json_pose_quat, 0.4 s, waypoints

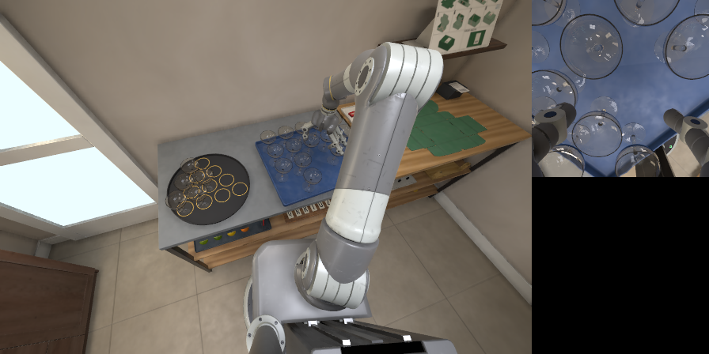R 644 -134 184, 2 -1 -100, -51 -86 0, 99, tips 0 -62 176, 30 122 159, 0 60 178, -30 122 159. Camera 10 153 859, 55 -3 -84, -5 -100 0
{"arm": {"position": [0.644, -0.134, 0.184], "rotation": [0.001, 0.965, -0.262, 0.011], "gripper": 0.099, "thumb": [0.000, -0.062, 0.176], "index": [0.030, 0.122, 0.159], "middle": [0.000, 0.060, 0.178], "ring": [-0.030, 0.122, 0.159]}}

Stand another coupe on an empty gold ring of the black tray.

{"arm": {"position": [0.655, -0.263, 0.152], "rotation": [-0.002, 0.951, -0.309, 0.001], "thumb": [0.000, -0.063, 0.176], "index": [0.030, 0.126, 0.156], "ring": [-0.030, 0.125, 0.156]}}
